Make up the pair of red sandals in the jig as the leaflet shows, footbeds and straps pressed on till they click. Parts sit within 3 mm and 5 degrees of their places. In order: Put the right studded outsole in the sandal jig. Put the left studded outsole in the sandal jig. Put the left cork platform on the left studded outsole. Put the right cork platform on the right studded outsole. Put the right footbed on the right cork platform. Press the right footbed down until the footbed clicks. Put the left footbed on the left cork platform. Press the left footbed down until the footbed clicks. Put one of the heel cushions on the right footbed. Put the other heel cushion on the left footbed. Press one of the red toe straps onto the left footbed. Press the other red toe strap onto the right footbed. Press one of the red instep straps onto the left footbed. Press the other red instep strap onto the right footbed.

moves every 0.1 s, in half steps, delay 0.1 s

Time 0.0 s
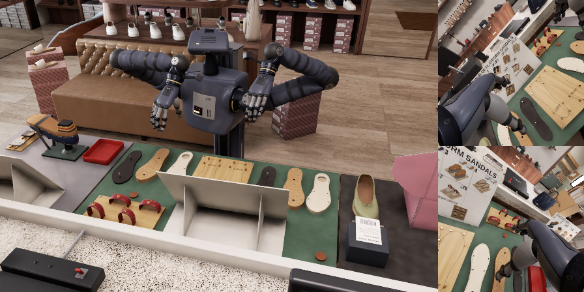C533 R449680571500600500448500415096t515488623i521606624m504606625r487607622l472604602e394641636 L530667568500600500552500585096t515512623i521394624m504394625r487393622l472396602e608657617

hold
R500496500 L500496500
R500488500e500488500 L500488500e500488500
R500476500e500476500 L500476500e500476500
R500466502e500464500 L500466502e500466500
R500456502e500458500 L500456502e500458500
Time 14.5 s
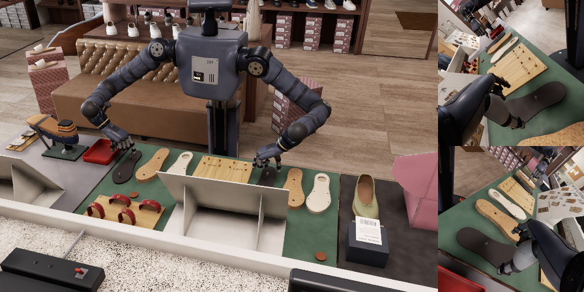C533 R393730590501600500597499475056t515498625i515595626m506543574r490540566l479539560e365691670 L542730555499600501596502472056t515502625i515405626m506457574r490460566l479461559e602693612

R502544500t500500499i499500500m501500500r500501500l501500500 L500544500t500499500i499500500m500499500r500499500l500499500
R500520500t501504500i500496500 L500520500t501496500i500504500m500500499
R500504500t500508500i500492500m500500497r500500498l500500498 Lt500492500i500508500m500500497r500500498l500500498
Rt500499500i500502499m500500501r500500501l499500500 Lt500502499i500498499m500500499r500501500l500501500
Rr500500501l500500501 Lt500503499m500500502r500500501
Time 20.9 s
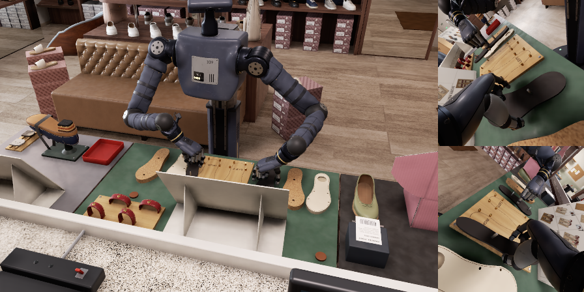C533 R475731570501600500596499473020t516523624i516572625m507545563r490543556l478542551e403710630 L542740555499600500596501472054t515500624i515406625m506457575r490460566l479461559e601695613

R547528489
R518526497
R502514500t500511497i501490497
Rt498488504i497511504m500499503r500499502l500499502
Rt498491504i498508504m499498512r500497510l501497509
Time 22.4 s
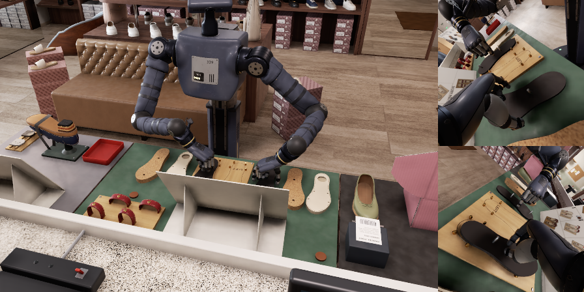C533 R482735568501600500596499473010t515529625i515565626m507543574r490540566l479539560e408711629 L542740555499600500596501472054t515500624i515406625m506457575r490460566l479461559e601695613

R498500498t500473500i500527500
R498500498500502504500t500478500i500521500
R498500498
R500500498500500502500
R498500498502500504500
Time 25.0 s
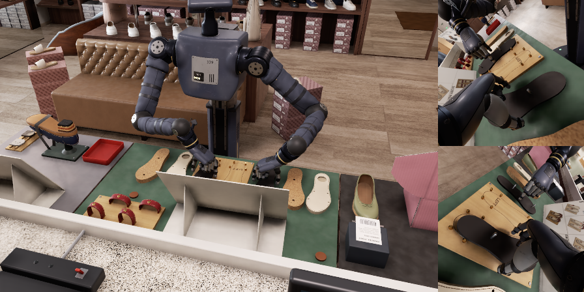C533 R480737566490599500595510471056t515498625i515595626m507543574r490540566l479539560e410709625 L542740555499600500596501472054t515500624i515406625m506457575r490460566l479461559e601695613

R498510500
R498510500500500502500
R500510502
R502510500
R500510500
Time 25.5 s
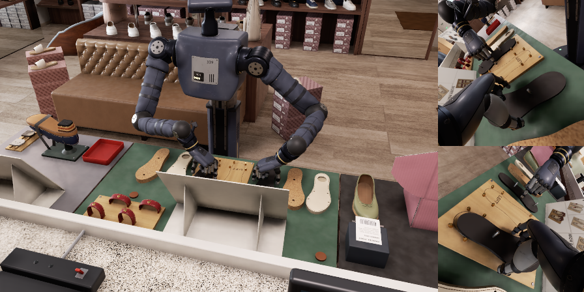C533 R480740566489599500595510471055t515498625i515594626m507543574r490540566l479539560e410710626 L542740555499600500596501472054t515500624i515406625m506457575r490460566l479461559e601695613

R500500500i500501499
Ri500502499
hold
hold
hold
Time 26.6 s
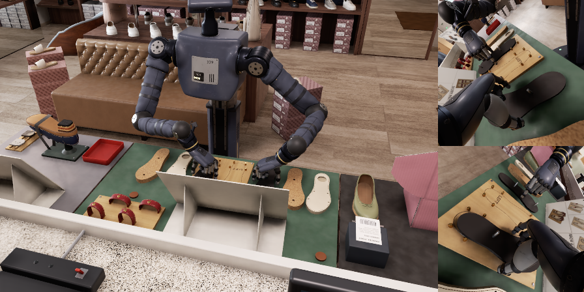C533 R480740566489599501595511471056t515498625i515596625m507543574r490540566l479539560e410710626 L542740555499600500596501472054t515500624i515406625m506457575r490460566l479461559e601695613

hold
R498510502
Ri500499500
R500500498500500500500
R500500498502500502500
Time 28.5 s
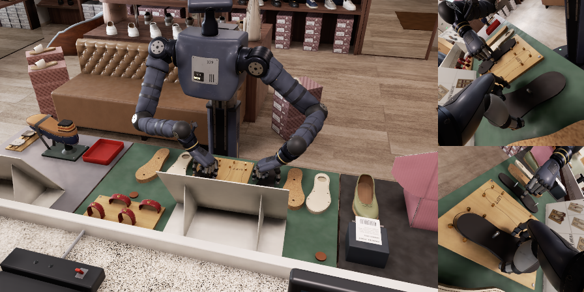C533 R480740566489599501595511471044t515507624i515589625m507543574r490540566l479539560e410710626 L542740555499600500596501472054t515500624i515406625m506457575r490460566l479461559e601695613

Rt501511500i501483500m500500497r500500498l500500498
Rt502518499i502476499r500500497l501500497
Rt501519499m500500497r500500497
Rt501521497i502479497m500500497r500500497l501501497
Rt500521497i501480497m500500497r500500497
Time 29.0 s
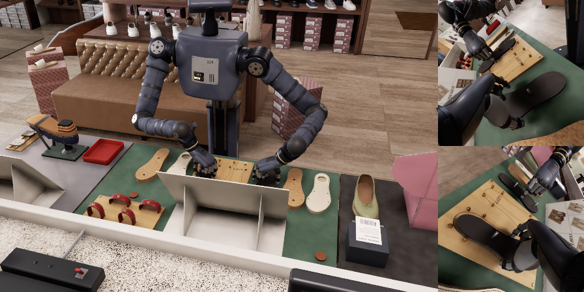C533 R480740566489599501595510471031t516515625i516579625m507544571r490540563l479539557e410710626 L542740555499600500596501472054t515500624i515406625m506457575r490460566l479461559e601695613

Rt501520496i502480496m500500497r500500497l500500498
Rt501519496i501481496m500500497r500500497l500500498
R500498500t502519496i502481496m500500497l500500498
R500490502500500498500
R502482504500498494500t501519496i502481496m500500497r500501498l500501498
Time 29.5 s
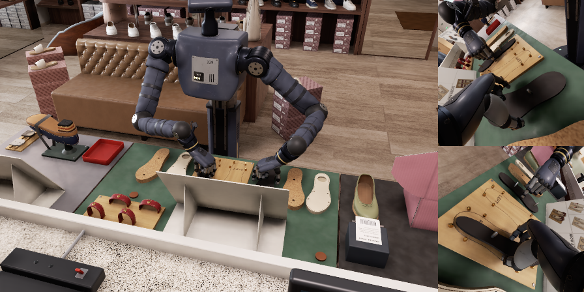C533 R480740566489599501595511471021t516522624i515572625m507544566r490540559l479539553e410710626 L542740555499600500596501472054t515500624i515406625m506457575r490460566l479461559e601695613

R502484504499498492500
R502490504497500490500
R502496506499500488500m500501499r499501499l500501499
R502496506499498488500
R502496506499498488500
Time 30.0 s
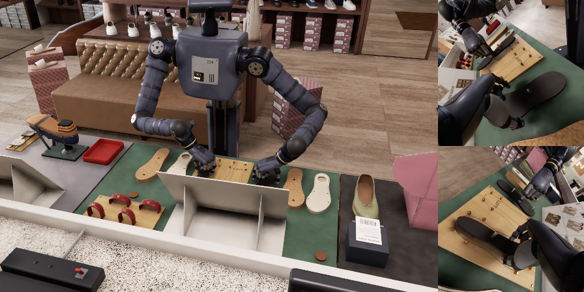C533 R481737567498600500596502472021t516522624i514571625m507544563r490541557l478541551e408711629 L542740555499600500596501472054t515500624i515406625m506457575r490460566l479461559e601695613

R502498506499498490500r500502499l500501500
R500498504498500494500
hold
R500500500
hold
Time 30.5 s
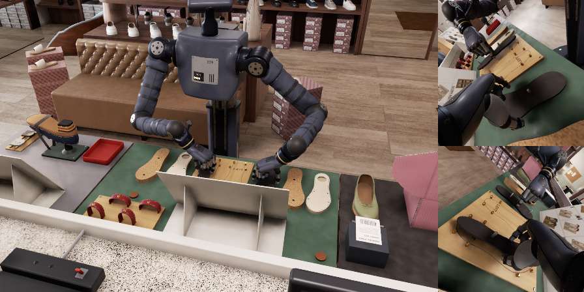C533 R481737568504600499596496472021t516522624i514571625m507545563r490543556l478542551e407712631 L542740555499600500596501472054t515500624i515406625m506457575r490460566l479461559e601695613

hold
R500500500500500498500
R500500498502498496500
R500502496505498492500
R500508496
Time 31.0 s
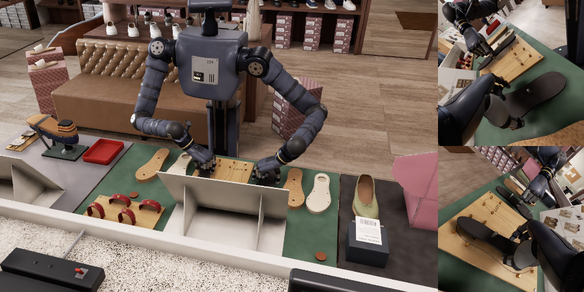C533 R482737568507600500596493473021t516522624i514571625m507545563r490543556l478542551e408712631 L542740555499600500596501472054t515500624i515406625m506457575r490460566l479461559e601695613

R500516498
R500518500
R500514502
hold
R500504500
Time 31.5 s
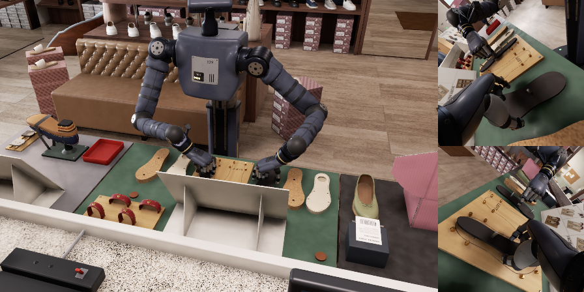C533 R482740568508600501596493473021t516522624i514571625m507545563r490543556l478542551e408713632 L542740555499600500596501472054t515500624i515406625m506457575r490460566l479461559e601695613

hold
hold
Rt499518495 L500514500
L500526500
L500524500
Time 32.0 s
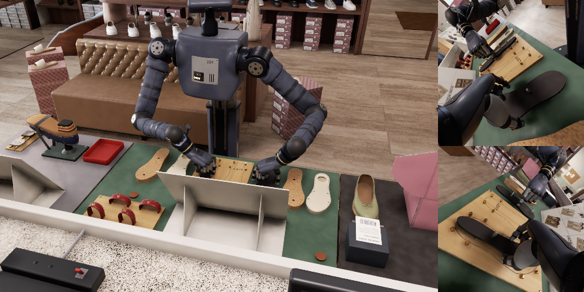C533 R482740568508600501596493473021t516522624i514571625m507545563r490543556l478542551e408713632 L542742555499600500596502472054t515500624i515406625m506457575r490460566l479461559e600696614

L500514500
L500506500
hold
Lt499500500
hold
R500500500
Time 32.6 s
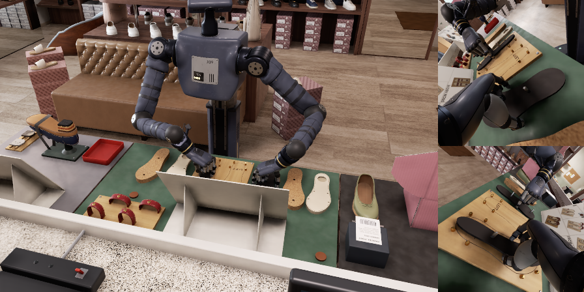C533 R482741568508600501596493473021t515522624i514571625m507545563r490543556l478542551e408713632 L542744555499600500596501472054t515501624i515406625m506457575r490460566l479461559e600697614

hold
L502502498500500500500
R500500498 Lt499500501
Rt501516497i503484497 Lt499496500i500504500
R500502498t500507499i501493499 Lt500495500i500506500
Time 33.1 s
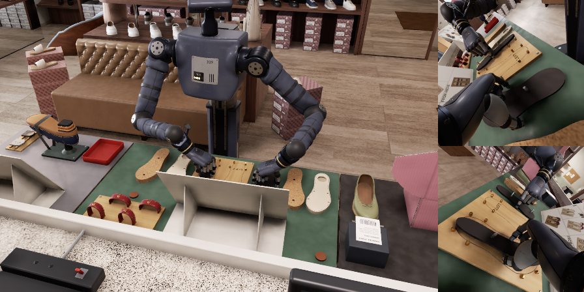C533 R482740568508600501596493473021t515522624i514571625m507545563r490543556l478542551e408713632 L542744555499600500596501472053t515500625i515406625m506457575r490460566l479461559e600697614

Rt500499500i499500500 Lt500496500i500506501
R500504500t500498500i500501500 Lt500494500i500506500
R498504500t500497500i500502500 Li500501500
Rt499496500i500502499 L498504500t500494500i500499500
Rt499488500i500508499m500499504r500499504l501498502 Lt500494500i500498500
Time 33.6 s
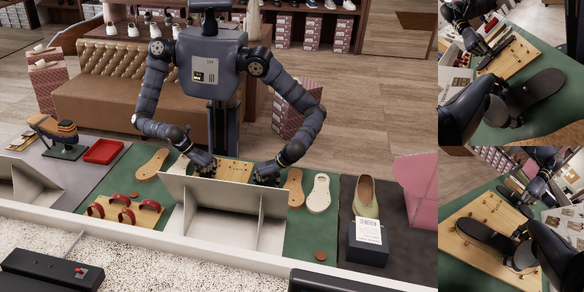C533 R482740567508600501596493473025t515520624i514577626m507545563r490543556l478542551e408713632 L542744555499600500596501472047t515497624i515412625m506457575r490460566l479461559e600697614

Rt500478500i501517499m500498507l500499503 Lt500494500
Rt500476500i501516500m500498507r500498507l501498505 Lt500494500
Rt500479499i501508500m500500506l500499504 Lt500494500
Rt500486498i500500501m500501505r500501503l500500502 Lt500492500i500507500m500500499r500500499
Rr500500502l500500502 Lt501485500i501515500m500500497r500500497l500499498
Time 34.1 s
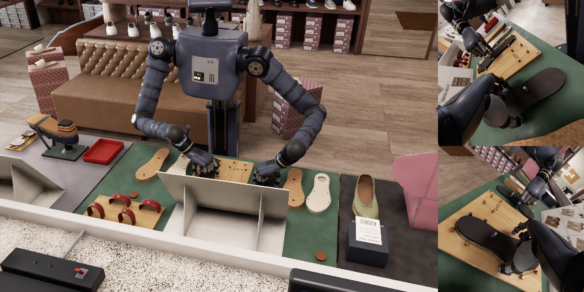C533 R482740567508600501596493473058t515496624i515594625m507543572r490541563l478540556e408713632 L543744554499600500596501472046t515495624i515411625m506457574r490460566l479461559e600697614

Rt500498499i500498500r500500502 Lt501477499i502522499l501500497
Rt500501501 Lm500500497r500500497l501499497
Rt500503501r500499501l500500501 Lt501477498i502520498m500500497r500500497l501499498
Rt500505501r500499501 Lt501478496i501519497m500500497r500500497l501499498
Rt500506501l501500501 Lt501478496i501518497m500500497r500500497l500500498
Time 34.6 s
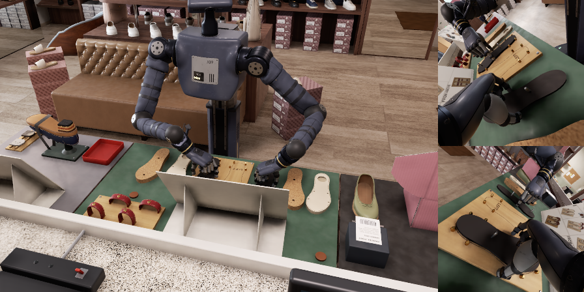C533 R482741568507600501596493473060t515493623i515591625m507543574r490540565l478540558e408713632 L542744554499600500596501472030t515485624i516423625m506457570r490460562l479460556e600697614

Rt500508501 Lt502478496i501518497m500500497r500500497l500500498
Rt500509501 Li501519496m500500497l500500498
Rt500510501 Lt501482497i501520496m500500497r500499497l500499498
Rt500509501 Lt502481496m500500497
R502502500t500506501i500503500 L502504500
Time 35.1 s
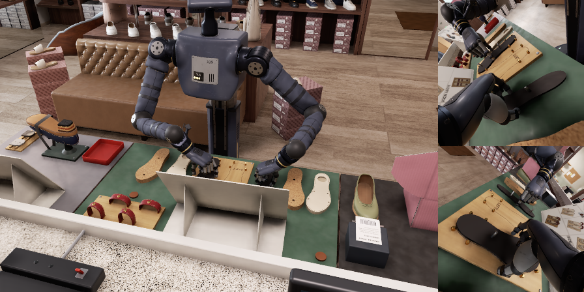C533 R481740568507600501596493473055t515498624i515591625m507543574r490540566l479540559e408713632 L542744555499600500596501472020t516478624i515427625m506456565r491459558l479459552e600697614

R502486500t500502501i500506500 L500490500m500499498r499499499l500499499
R500464500 L500470500
R486440505t500497500 L494442500t500487497i502514497m500499499r499499499
R465428513500500500500t500496500 L484424503t499493499i501507499r500499499
R436448523500500502500 L457438509t500491498i502509498
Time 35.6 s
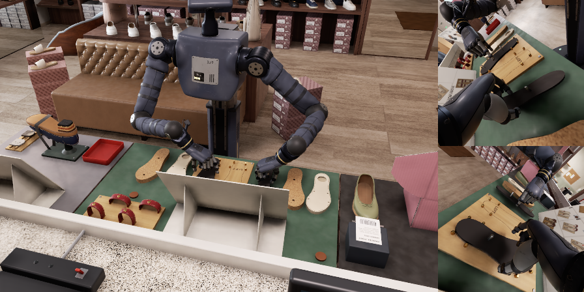C533 R480731568508600501596493473056t515499625i515597625m507543574r490540566l479540559e404710630 L541736554499600500596501472021t516478624i515427625m506455562r490458556l478458551e602694612

R415482532500500502500 L427470515t500488498i502512498
R403504537500500502500 L409494515t500486497i502514497r500499500
R401506537500500504500 L405502515t501483496i502516496
R401504537 L408508517t501481496i502519496
R403504537502500504500 L415510516t502480495e447540478
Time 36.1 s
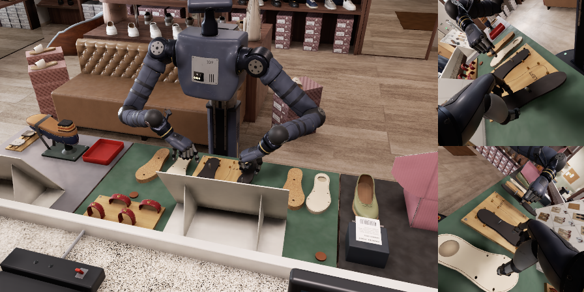C533 R456727577505600499596495473059t515496625i515597625m507543574r490540566l479540559e386707644 L520730558499600500596501472022t515478624i516427625m506455562r490457556l478458551e593700604

R403506537 L439520511
R403506537500500504500e451478567 L467528506
R407516535 L490522503
R417528532502500504500 L500510502
R444538522
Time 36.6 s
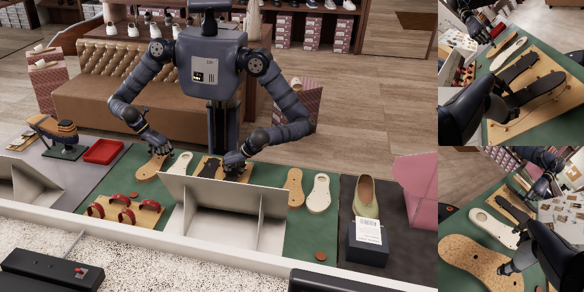C533 R430730586502600499596498473059t515496625i515597625m507543574r490540566l479540559e373701662 L509735560499600500596501472020t516477624i515427625m506455562r490457556l478458551e587705603

R475544508
R494532502
hold
R500502500
R500500500
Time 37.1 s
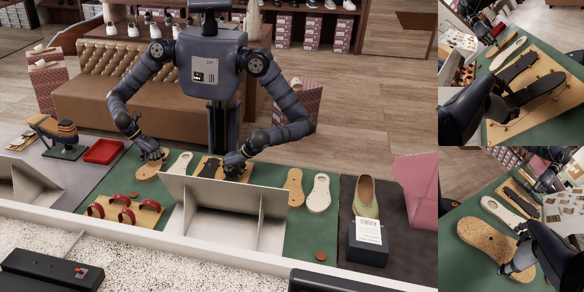C533 R424737589501600500596499473059t515496625i515597625m507543574r490540566l479540559e373701665 L510736560499600500596501472020t516477624i515427625m506455562r490457556l478458551e587705603

hold
L500502498502498500500
L500508496506496500500
L500514496504496500500
L500518500
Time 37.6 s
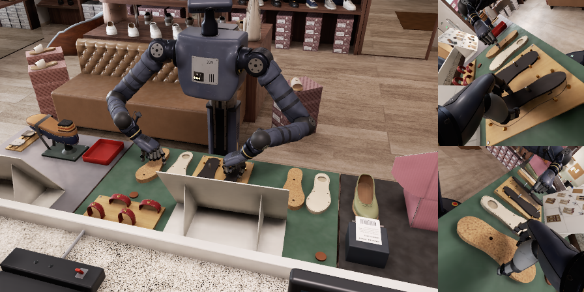C533 R424737588501600500596499473059t515496625i515597625m507543574r490540566l479540559e373701665 L510737560499600503597502474020t516477624i515427625m506455562r490457556l478458551e587705603

L500516500
L500514500
hold
L500502502
hold
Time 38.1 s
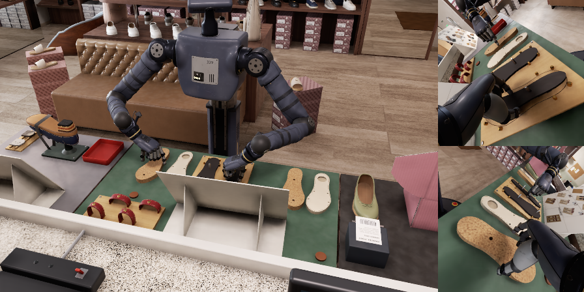C533 R424737588501600500596499473059t515496625i515597625m507543574r490540566l479540559e373701665 L510740559499600502597502475020t516477624i515427625m506455562r490457556l478458551e586706604

hold
L500500500t501485496i502516496
Lt500494499i500507499
Lt500501500i500499500
Lt500501500i500498500
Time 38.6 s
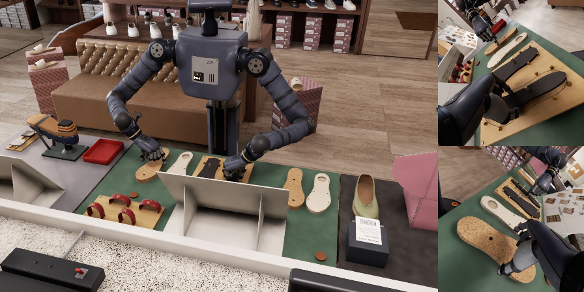C533 R424737588501600500596499473059t515496625i515597625m507543574r490540566l479540559e373701665 L510741560499600502597502475022t515478624i515427625m506455562r490457556l478458551e586706604

Lt500502500i500498500
Lt500503500i500497500
Lt500511500i500491500m500501504r500502503l500501503
Lt500521499i500481499m500501506r500503504
Lt500522499i500480499m500500507r500502507l501502506
